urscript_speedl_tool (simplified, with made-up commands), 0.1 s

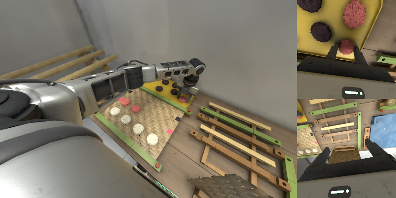R 404 125 78, 0 100 0, 85 0 -52, 110. L 208 444 396, 0 100 0, 80 0 -60, 47. Base. Head 31 49. Camera 1222, 0 75 66, 100 0 0

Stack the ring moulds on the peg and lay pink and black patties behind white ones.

right: speedl(in_tool([0.000, 0.000, 0.000, 0.00, 0.00, 0.00]), a=5)
right: rq_move(0)
left: speedl(in_tool([0.000, 0.000, -0.100, 0.00, 0.00, 0.00]), a=5)
left: rq_move(148)
set_base([0.000, 0.000, 0.00])
set_head([0.00, 0.00])
